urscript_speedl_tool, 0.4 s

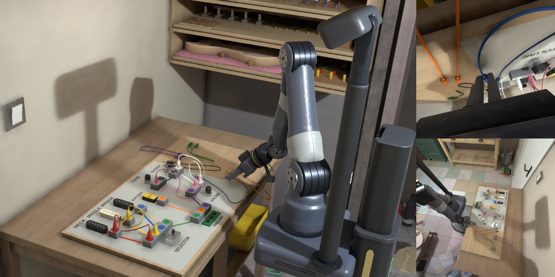R 133 984 1774, -65 71 28, -38 1 -92, 10. Base. Camera 1035, 2 43 90, 100 -5 0

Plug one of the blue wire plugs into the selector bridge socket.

speedl(in_tool([-0.046, -0.002, -0.098, 0.04, 0.00, -0.07]), a=5)
rq_move(254)
set_base([0.000, 0.000, 0.000])
